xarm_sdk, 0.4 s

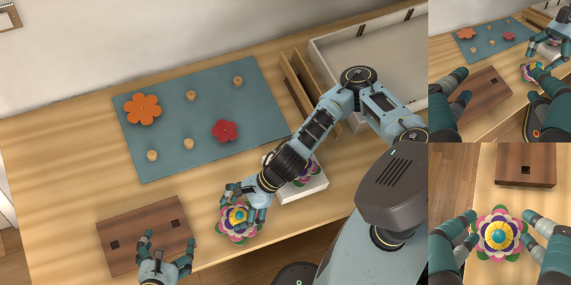R 364 12 104, 27 47 -84, 87 -50 0, 59, tips 19 -38 131, 19 38 131, -19 38 131, -19 -38 131. L 429 202 210, 33 -80 -50, -92 -38 0, 81, tips 19 49 131, 19 -49 131, -19 -49 131, -19 49 131. Base. Camera 150 486 1476, 24 -39 -89, -82 -56 3
right.set_servo_cartesian([364.1, 12.4, 104.3, 179.8, -32.9, 60.4])
right.set_gripper_position(448)
right.move_thumb(18.6, -37.6, 131.0)
right.move_index(18.6, 37.5, 131.0)
right.move_middle(-18.6, 37.9, 131.0)
right.move_ring(-18.6, -37.7, 131.1)
left.set_servo_cartesian([429.2, 201.7, 209.6, 179.8, -60.2, -67.4])
left.set_gripper_position(617)
left.move_thumb(18.6, 48.6, 131.3)
left.move_index(18.6, -48.7, 131.2)
left.move_middle(-18.6, -48.6, 131.0)
left.move_ring(-18.6, 49.2, 131.1)
base.move(0.0, 0.0, 0.0)

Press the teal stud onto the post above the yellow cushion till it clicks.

right.set_servo_cartesian([355.4, -2.9, 164.4, 179.8, -32.9, 60.4])
right.set_gripper_position(453)
right.move_thumb(18.6, -37.7, 131.0)
right.move_index(18.6, 37.6, 130.5)
right.move_middle(-18.6, 38.0, 131.0)
right.move_ring(-18.6, -37.9, 131.1)
left.set_servo_cartesian([429.1, 201.9, 209.6, 179.9, -60.2, -67.4])
left.set_gripper_position(620)
left.move_thumb(18.6, 48.8, 131.3)
left.move_index(18.6, -48.8, 131.5)
left.move_middle(-18.6, -48.1, 131.7)
left.move_ring(-18.6, 48.6, 130.8)
base.move(0.1, -0.1, 0.0)
